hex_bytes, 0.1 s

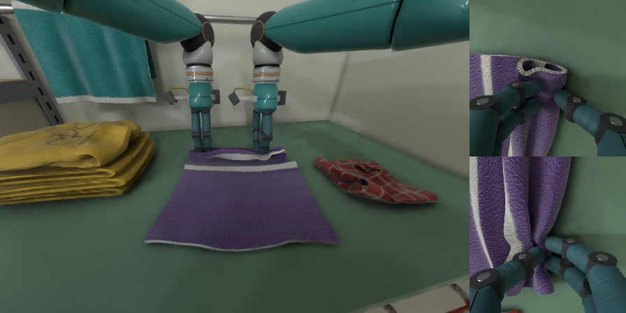R 70 181 362, 1 99 -14, -5 14 99, 0, tips 0 -12 145, 12 5 147, -12 3 147. L -75 180 369, 2 99 -16, -3 16 99, 12, tips 0 16 146, 12 -13 146, -12 -14 147. Base. Head 0 30. Camera 1063, 0 50 87, 100 0 0

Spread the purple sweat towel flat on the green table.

800800800800800800FFF8008008008008008008008008007FF7F27FF80A802800F8E8007EE80180080D7FF800814800800800800800800
